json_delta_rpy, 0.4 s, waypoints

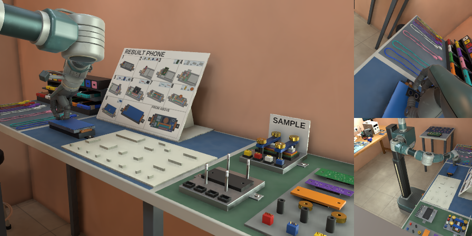R 528 198 26, 0 -1 -100, 3 100 -1, 7, tips 17 31 107, 18 61 107, 6 45 63, -10 43 56, -22 42 51. Base. Camera -48 -876 332, 72 65 -25, 68 -74 1

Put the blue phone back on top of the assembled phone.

{"arm": {"position": {"x": -0.1, "y": 0.4, "z": -0.4}, "rotation": {"roll": -0.1, "pitch": 0.0, "yaw": 0.0}, "grip": 0.12, "thumb": {"thumb_x": 0.0, "thumb_y": -2.5, "thumb_z": 0.3}, "index": {"index_x": 0.0, "index_y": 3.0, "index_z": 0.0}, "middle": {"middle_x": 0.0, "middle_y": 0.0, "middle_z": -0.1}, "ring": {"ring_x": -0.1, "ring_y": 0.2, "ring_z": -0.1}, "little": {"little_x": 0.7, "little_y": -0.8, "little_z": 0.7}}}
